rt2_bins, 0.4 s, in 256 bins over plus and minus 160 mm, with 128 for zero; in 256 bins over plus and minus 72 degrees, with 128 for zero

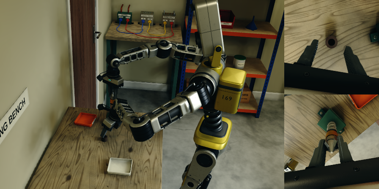R 531 68 1024, 0 0 -100, 96 -28 0, 25. L 481 241 910, 39 -6 -92, -15 -99 0, 56. Base. Camera -158 1490 1927, 30 -82 -49, -93 -37 6

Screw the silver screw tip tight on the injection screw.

0 128 129 128 128 128 119 255 128 128 128 128 128 128 125 128 128 128
